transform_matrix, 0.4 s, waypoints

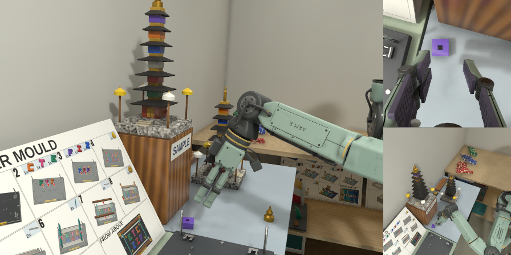R 623 295 86, 40 17 -90, 39 -92 0, 44. Base. Camera 300 1048 427, 43 -88 -21, -89 -45 5
matrix: 0.831 0.390 0.398 0.623 0.353 -0.921 0.165 0.295 0.431 0.003 -0.903 0.086; gripper: 0.044
base: 0.000 0.000 0.000

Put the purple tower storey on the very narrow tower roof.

matrix: 0.824 0.399 0.403 0.641 0.357 -0.917 0.178 0.316 0.440 -0.003 -0.898 0.042
